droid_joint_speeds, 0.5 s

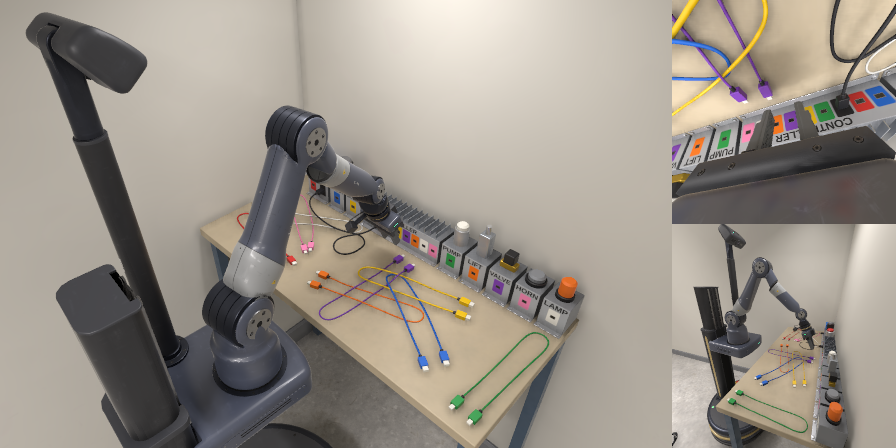R joints -10 39 92 -10 25 18, 588 77 78, 42 0 -91, 0 100 0, 32. Torso joints 517. Base. Camera -222 -645 939, 52 61 -60, 75 -66 -3

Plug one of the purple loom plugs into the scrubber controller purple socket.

[0.09, -0.02, 0.07, 0.06, -0.06, -0.12, 0.71, 0.000, 0.000, 0.000, 0.000]
